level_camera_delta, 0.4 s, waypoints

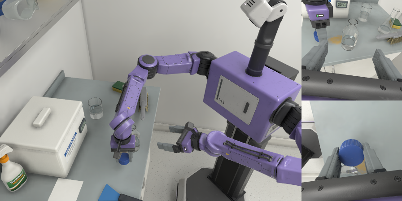R -91 888 653, 0 100 0, -100 0 -4, 46. L 85 787 685, -81 37 46, 49 0 87, 94. Camera 958, 2 65 76, 100 -3 0

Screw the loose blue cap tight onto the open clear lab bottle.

R503410516501435500489 L445560532
